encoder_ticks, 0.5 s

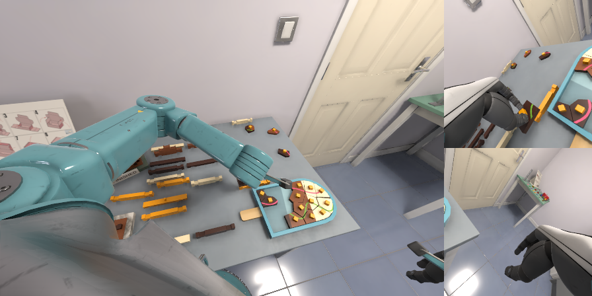R joints 106 71 -124 133 36 -78 109, 420 -340 94, 0 0 -100, 84 -55 0, 18, tips 16 24 125, 15 70 125, 7 44 74. L joints 83 30 -94 128 42 -109 119, 423 121 118, 0 0 -100, -90 -44 0, 3, tips 15 -34 124, 16 -59 125, 6 -44 68. Torso joints 296. Base. Head 32 46. Camera 141 43 552, 59 37 -72, 53 -85 0
3252,2851,635,3566,2454,1155,3288,18,16,24,125,15,70,125,7,44,74,2998,2392,983,3502,2523,809,3398,3,15,-34,124,16,-59,125,6,-44,68,296,0,0,2048,2412,2574

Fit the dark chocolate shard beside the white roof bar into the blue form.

3253,2851,636,3567,2455,1155,3288,18,16,24,125,15,70,125,7,44,74,3063,2106,849,3313,2610,866,3566,0,17,-38,123,17,-55,124,6,-44,69,295,0,0,2048,2411,2574
